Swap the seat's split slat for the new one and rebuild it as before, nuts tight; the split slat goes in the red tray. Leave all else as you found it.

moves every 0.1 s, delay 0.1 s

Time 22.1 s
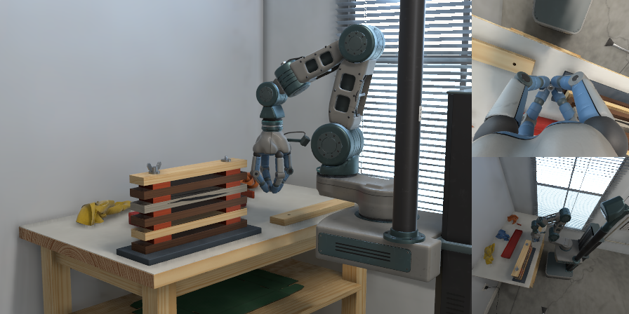C509 R524591707500600500406500466012t500486657i515500657m500517657r484500657e578491676

R501546500500521501500e475497536
R500542499500518501500e470502526
R499534499500512501500e474506518
R500525500e481507513
R500515500e488505508
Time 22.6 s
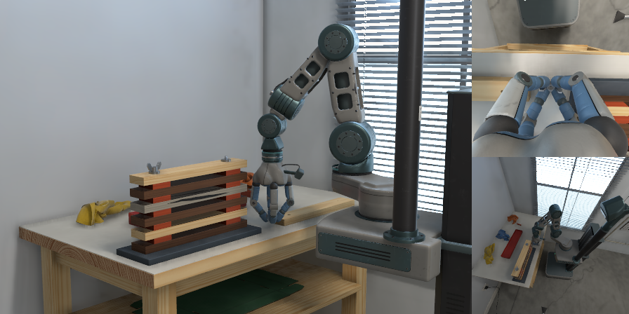C509 R524613708500600500400500498012t500486657i515500657m500517657r484500657e566490693

R500506500e495502503
Re499501501
hold
hold
Rt500504498i494500497m500494497r507500497
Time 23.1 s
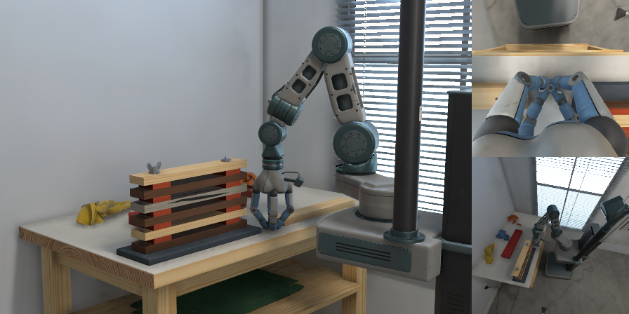C509 R524617708500600500400500498012t500486657i515500657m500517657r484500657e563492695

R500500500t500501500i499500500m500499500r501500500
Rt500498500i502500500m500502500r498500500
Rt500496500i504500500m500504500r496500500
Rt500492500i508500500m500507500r492500500
R500498500t500491500i509500500m500508500r492500500
R500486500i509500500m500503500r492500500e517498499
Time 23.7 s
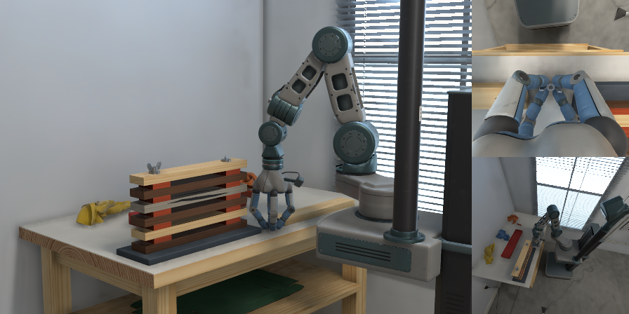C509 R524617708500600500400500498020t500481657i518500657m500521657r481500657e563492695

R500471500t500498500i503500500r497500500e532497498
R501458500r501500500e540495496
R500452500i498500500r502500500e539495494
R499449500e535497492
R499447500e531499492
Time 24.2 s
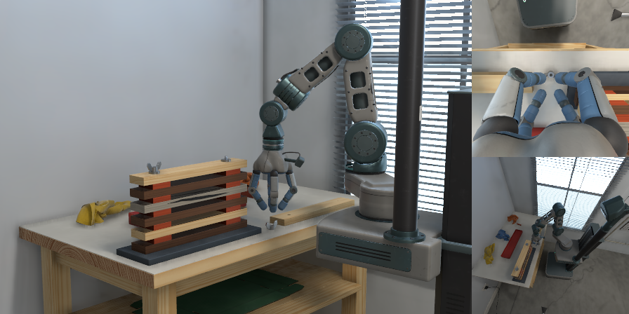C509 R524600707499600500400499498029t500476657i525500657m500524657r476500657e579489693

R500447500500500499500
R500447500
R498447498
R494448496
R485454490
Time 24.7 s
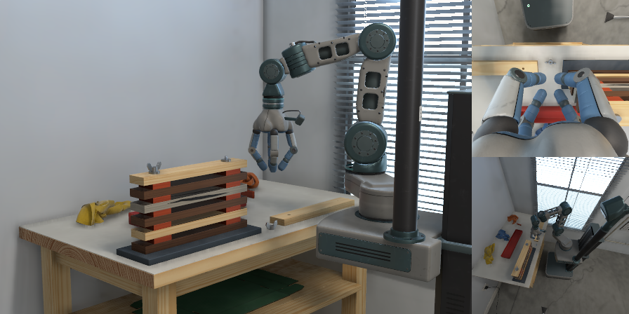C509 R524571707499600500400499498029t500476657i524500657m500524657r476500657e593490690

R475462483
R466475475
R460487471
R456495469
R456499468
